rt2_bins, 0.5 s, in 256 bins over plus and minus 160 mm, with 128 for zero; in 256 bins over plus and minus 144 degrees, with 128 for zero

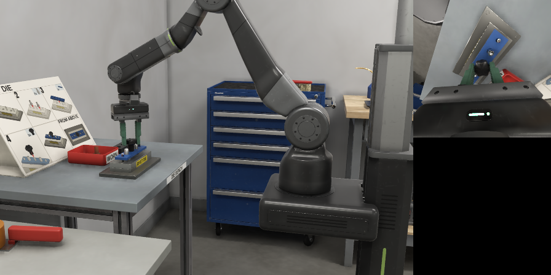R 611 -58 91, 0 0 -100, 78 62 0, 33. Base. Camera 9 1271 428, 25 -94 -22, -97 -26 0

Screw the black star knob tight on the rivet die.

0 128 128 128 128 128 77 198 128 128 128
